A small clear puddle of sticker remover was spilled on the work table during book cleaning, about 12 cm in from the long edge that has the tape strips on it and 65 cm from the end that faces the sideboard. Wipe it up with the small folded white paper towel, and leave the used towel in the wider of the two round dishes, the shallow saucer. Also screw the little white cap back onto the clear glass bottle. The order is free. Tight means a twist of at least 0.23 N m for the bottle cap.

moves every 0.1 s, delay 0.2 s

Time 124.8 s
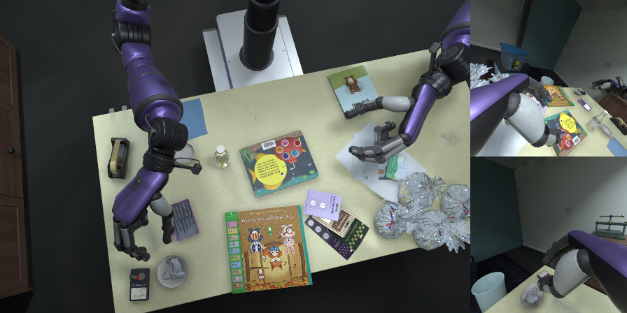C576 R441741241517571431420469449050t526544717i541620719m511620719r483570616l463569605e410737420 L598735328415553497496500600095t527478717i541357720m511357719r483430615l463432604e718700473

hold
hold
hold
hold
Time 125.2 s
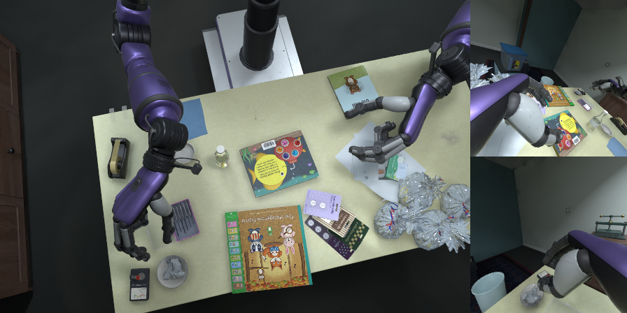C576 R441741241517571431420469449050t526544717i541620719m511620719r483570616l463569605e410737420 L598735328415553497496500600095t527478717i541357720m511357719r483430615l463432604e718700473

done
